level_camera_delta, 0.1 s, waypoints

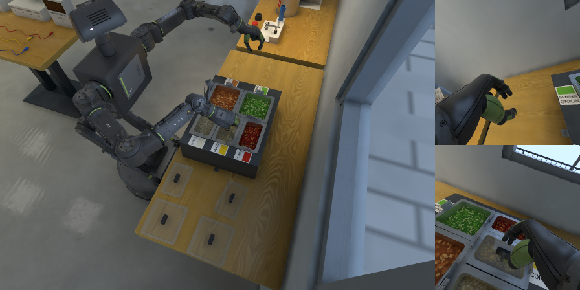R 43 885 695, 15 93 35, 94 -2 -34, 23, tips 16 28 124, 24 66 125, 6 66 125, -10 42 59, -22 41 53. L 184 805 1101, 25 96 -11, -97 24 -9, 30, tips 15 -24 125, 23 -69 126, 6 -69 125, -10 -40 66, -21 -39 60. Base. Camera 1065, -1 84 54, 100 1 0

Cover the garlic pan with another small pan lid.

R499496500500500500501t500499500i500499500m500499500r500499504l501499504 L500501500500500500499t500500499i500500499m500500500r500500500l500500499 B500500500
